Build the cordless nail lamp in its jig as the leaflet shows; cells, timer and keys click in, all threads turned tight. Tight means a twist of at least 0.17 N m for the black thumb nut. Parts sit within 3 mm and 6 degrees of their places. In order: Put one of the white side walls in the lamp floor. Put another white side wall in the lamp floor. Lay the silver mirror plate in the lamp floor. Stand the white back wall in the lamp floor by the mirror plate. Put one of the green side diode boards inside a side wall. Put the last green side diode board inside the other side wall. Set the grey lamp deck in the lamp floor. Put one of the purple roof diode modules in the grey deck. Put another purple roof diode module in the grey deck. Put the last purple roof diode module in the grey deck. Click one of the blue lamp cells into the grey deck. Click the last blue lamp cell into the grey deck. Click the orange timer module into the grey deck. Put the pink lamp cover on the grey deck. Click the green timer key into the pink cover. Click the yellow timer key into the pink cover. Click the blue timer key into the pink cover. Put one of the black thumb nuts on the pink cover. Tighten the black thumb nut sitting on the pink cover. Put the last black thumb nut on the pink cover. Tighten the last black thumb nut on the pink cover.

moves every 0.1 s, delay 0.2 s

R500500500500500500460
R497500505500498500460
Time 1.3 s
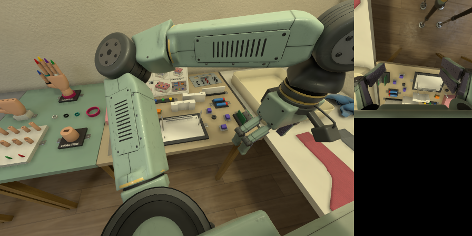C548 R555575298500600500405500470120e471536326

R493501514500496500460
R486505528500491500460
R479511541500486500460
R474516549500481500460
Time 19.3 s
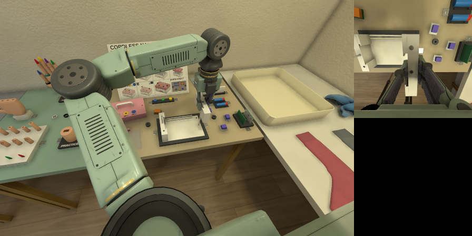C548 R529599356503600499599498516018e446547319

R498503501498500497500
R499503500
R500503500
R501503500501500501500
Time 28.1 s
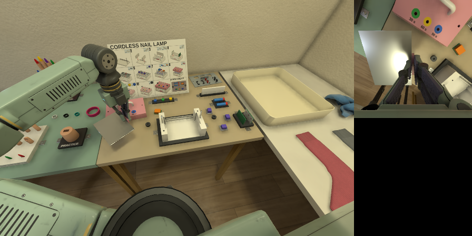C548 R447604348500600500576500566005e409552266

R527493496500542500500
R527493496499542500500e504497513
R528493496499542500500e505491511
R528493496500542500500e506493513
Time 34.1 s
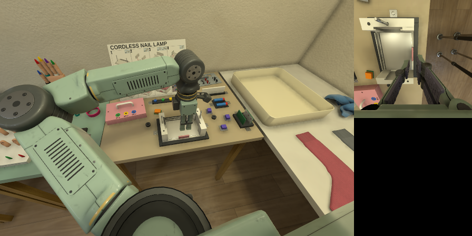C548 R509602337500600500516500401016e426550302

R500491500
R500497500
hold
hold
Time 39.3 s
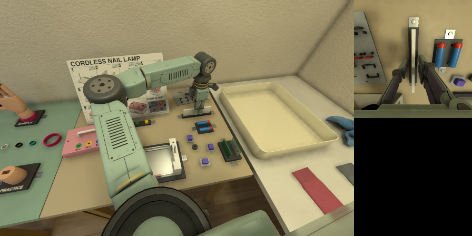C548 R528623376500600500517500401026e452560326

R500500500500500500474
hold
hold
hold
hold
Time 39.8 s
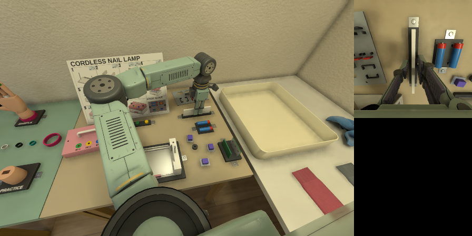C548 R528623376500600500517500401014e452560326

hold
hold
hold
hold
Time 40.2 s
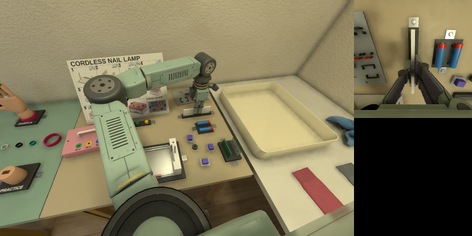C548 R528623376500600500517500401006e452560326

hold
R500490500
R500481500
R499474500
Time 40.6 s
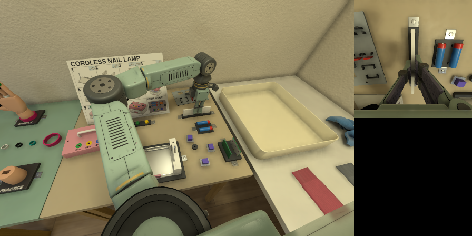C548 R528623376500600500517500401006e452560326

R497474497
R487478487
R476484475
R464488464
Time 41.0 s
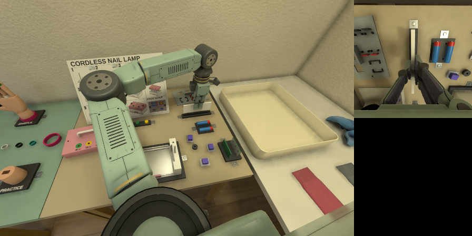C548 R527613375500600501517500401006e450555324

R457488456
R453490452
R451491450e454501451
R451493450
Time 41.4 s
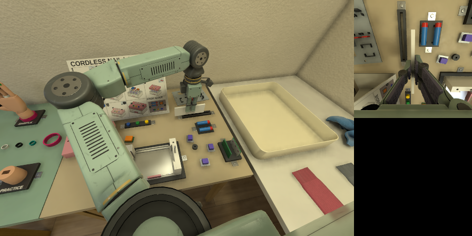C548 R512608360500600501517501401006e432552309

R452494451
R453494451
R455494453
R461497459
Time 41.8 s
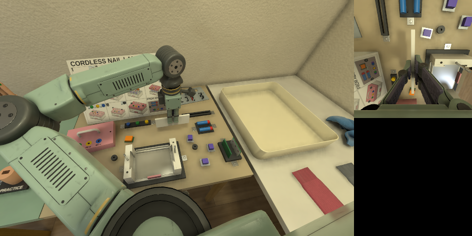C548 R491605340500600501517501401006e415553286

R467500466
R478503477499501500500
R488506488
R495505496
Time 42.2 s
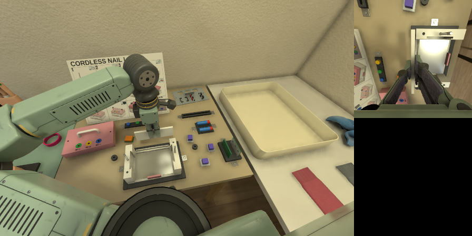C548 R476604325500600501517501401006e407557266

hold
hold
hold
hold
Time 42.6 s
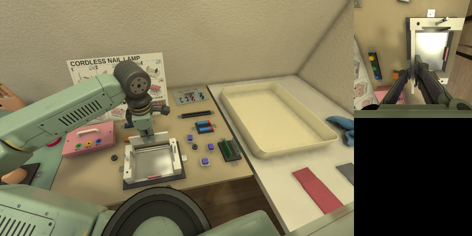C548 R474605323500600500516500401006e407558264

R501502500
R501504500
R501511499504500501500
R500517498508500502500
R500521496510500502500
R500519496511500502500
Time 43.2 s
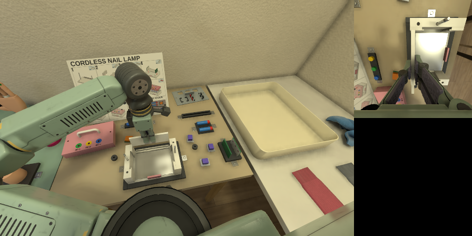C548 R475608323499600504516504401006e406560262

R501514498509500502500
R501507499505500501500
hold
hold
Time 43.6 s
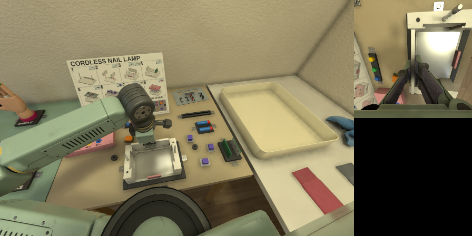C548 R475615322497598517516517403006e405564257

R499500501495499499500
R499501503490499497500
R499501504486500497500
R499500505484500497500
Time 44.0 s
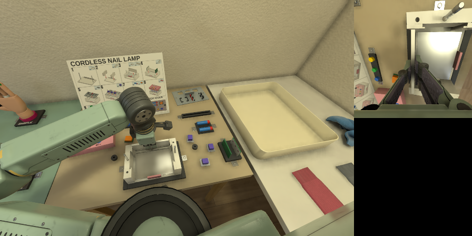C548 R475615322497599514517514402006e405564259

R499499505484500497500
R499500506484500497500
R499501505487500498500
R500501504489500499500e505492517
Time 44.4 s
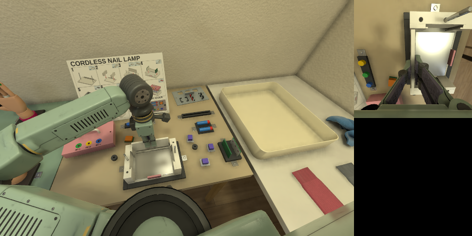C548 R474615324502600492517491402006e407563269

R500500502494500499500e504491509
hold
hold
R500500500500500500500
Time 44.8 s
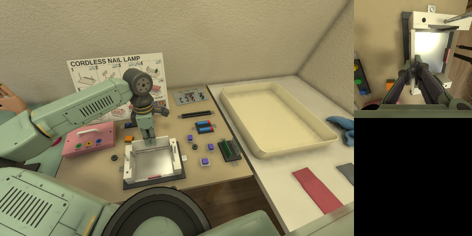C548 R474616325504598479516478404006e409560273

hold
R500503500
R500505500
R500506500
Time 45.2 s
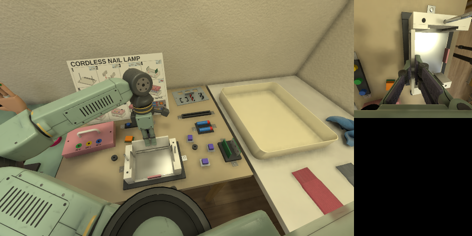C548 R474616325504598479516478404006e409561274

R500505500
R500503501
R499502502
R500501499506501501500
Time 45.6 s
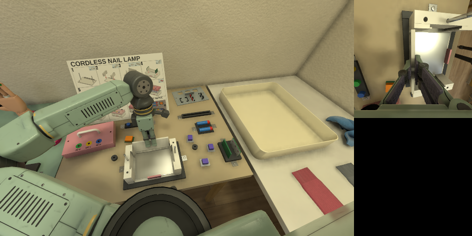C548 R474618325504598479516478404006e409562274

R500501496512500502500
R501500494516500503500
R501501495515500503500
R501501496510500502500
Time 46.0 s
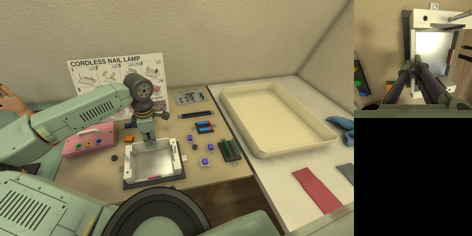C548 R474619324502599489517489402006e407562268

hold
hold
hold
R500503500
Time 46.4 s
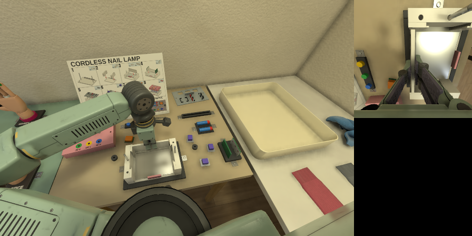C548 R474619323500600501517501401006e406562263

R500505500
R500505500
hold
hold
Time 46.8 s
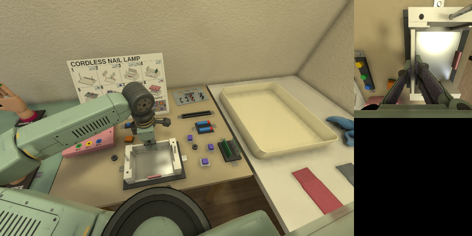C548 R474620323500600501517501401006e406562264

R500500500
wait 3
R500500500500500500512
hold
R500500499
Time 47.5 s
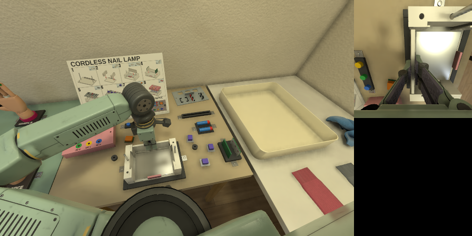C548 R474620323500600501517501401006e406562264

hold
hold
hold
R500490500
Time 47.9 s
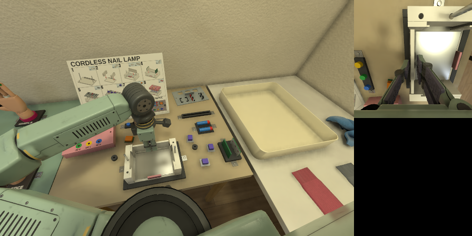C548 R474620323500600501517501401018e406562263

R501477500500499500500
R505462500500494500503
R513456501499487500500
R530460502499479500500
